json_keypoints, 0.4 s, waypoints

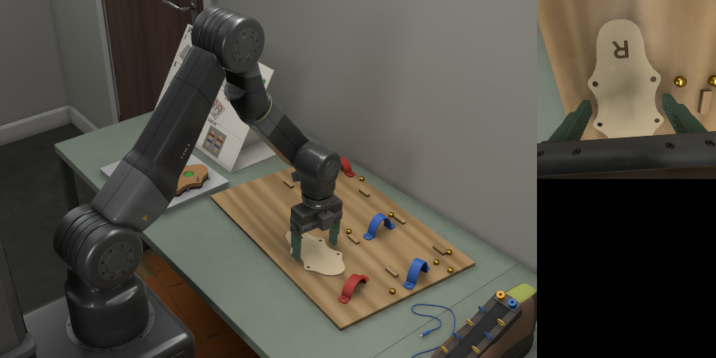R 562 -13 33, 0 1 -100, 100 -9 -1, 92. Base. Camera -298 -968 1071, 50 66 -55, 79 -61 -1
{"arm": {"points": [562.6, -13.7, 153.1, 506.5, -8.1, 33.4, 617.6, -17.9, 32.8]}, "base": [0.0, 0.0, 0.000]}

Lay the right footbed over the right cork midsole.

{"arm": {"points": [562.1, -13.4, 143.4, 525.8, -9.7, 23.7, 597.1, -16.0, 23.2]}, "base": [-0.1, 0.2, 0.000]}
